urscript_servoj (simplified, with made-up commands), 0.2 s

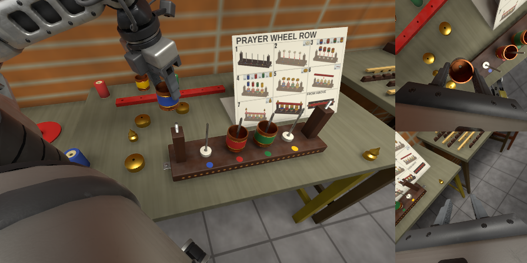R joints 89 93 -62 130 -95 71 32, 413 -338 1017, 70 10 -71, 15 -99 0, 43. L joints 98 87 -75 133 -84 96 42, 334 326 945, 26 -1 -97, -6 -100 -1, 52. Torso joints 297. Base. Head 38 47. Camera 103 50 1170, 54 43 -73, 62 -78 0
right: servoj([1.5463, 1.6253, -1.0771, 2.2763, -1.6610, 1.2449, 0.5549])
right: rq_move(154)
left: servoj([1.7087, 1.5267, -1.3087, 2.3175, -1.4728, 1.6680, 0.7326])
left: rq_move(135)
set_torso([0.297])
set_base([0.000, 0.000, 0.0000])
set_head([0.6682, 0.8117])

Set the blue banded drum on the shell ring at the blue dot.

right: servoj([1.5460, 1.6258, -1.0776, 2.2757, -1.6602, 1.2435, 0.5538])
left: servoj([1.7257, 1.3292, -1.2710, 2.3331, -1.4511, 1.7151, 0.9684])
left: rq_move(147)
set_base([0.000, 0.000, -0.0002])
